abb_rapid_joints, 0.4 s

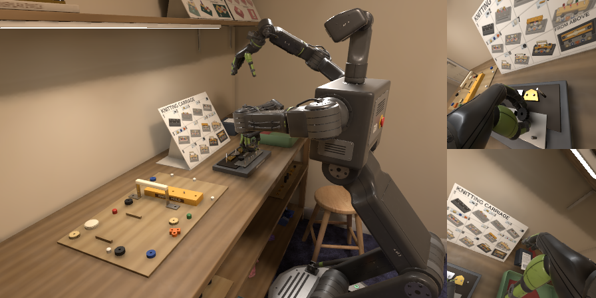R joints 113 36 -78 83 -102 93 -134, 562 -179 385, 0 0 -100, 100 0 0, 96, tips 15 -12 123, 21 106 124, 4 106 125, -13 107 122, -28 104 102. L joints 78 -11 -92 76 50 -111 127, 461 -91 53, 0 0 -100, -71 -70 0, 24, tips 15 -27 124, 24 -66 125, 7 -66 125, -10 -40 66, -21 -39 59. Torso joints 376. Base. Camera -220 1031 574, 56 -74 -37, -80 -59 -1
T_ROB_R: MoveAbsJ [113.0,35.6,-77.7,83.0,-101.8,92.5,-134.1], vmax, fine, tool0;
T_ROB_R: g_MoveTo 96.0;
T_ROB_R: Set_thumb [15.0,-12.0,123.1];
T_ROB_R: Set_index [21.1,105.6,124.2];
T_ROB_R: Set_middle [4.0,106.3,125.3];
T_ROB_R: Set_ring [-12.5,106.7,121.6];
T_ROB_R: Set_little [-28.1,104.4,102.2];
T_ROB_L: MoveAbsJ [77.8,-11.1,-92.3,75.5,49.7,-111.2,127.0], vmax, fine, tool0;
T_ROB_L: g_MoveTo 24.1;
T_ROB_L: Set_thumb [15.3,-27.0,124.3];
T_ROB_L: Set_index [23.9,-66.4,124.9];
T_ROB_L: Set_middle [6.6,-65.9,124.9];
T_ROB_L: Set_ring [-9.8,-39.9,66.5];
T_ROB_L: Set_little [-21.2,-39.3,59.4];
Set_torso [376.5];
Set_base [0.0,0.0,0.0];

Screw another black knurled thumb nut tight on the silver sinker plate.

T_ROB_R: MoveAbsJ [113.0,35.5,-77.7,82.9,-101.9,92.5,-134.2], vmax, fine, tool0;
T_ROB_R: Set_thumb [14.9,-12.0,123.1];
T_ROB_L: MoveAbsJ [82.4,4.1,-97.8,96.7,44.4,-84.7,95.0], vmax, fine, tool0;
T_ROB_L: g_MoveTo 3.5;
T_ROB_L: Set_thumb [17.8,-54.8,113.6];
T_ROB_L: Set_index [22.0,-54.5,121.3];
T_ROB_L: Set_middle [5.5,-53.5,119.4];
T_ROB_L: Set_ring [-9.8,-39.9,63.5];
T_ROB_L: Set_little [-21.2,-39.3,57.4];
